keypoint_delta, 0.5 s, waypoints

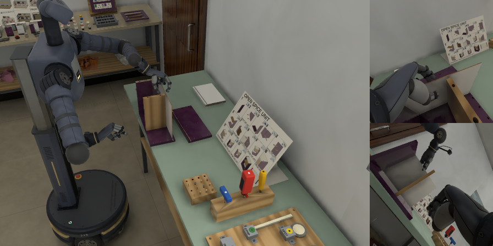R -301 1136 1318, 88 46 9, 38 -82 43, 0, tips 21 44 80, 18 47 124, 6 44 74, -10 40 66, -22 39 60. L -111 1002 1524, 23 89 -39, -95 11 -30, 31, tips 15 -24 124, 24 -71 125, 6 -70 125, -10 -41 60, -22 -40 54. Base. Camera 2086, 0 63 78, 100 -1 0

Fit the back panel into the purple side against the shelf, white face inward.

R500500500498504498502496502t500500500i500502500m500500500r500500501l501500500 L498490504495501499504500501t500502500i499501500m500498500r500500507l500500503
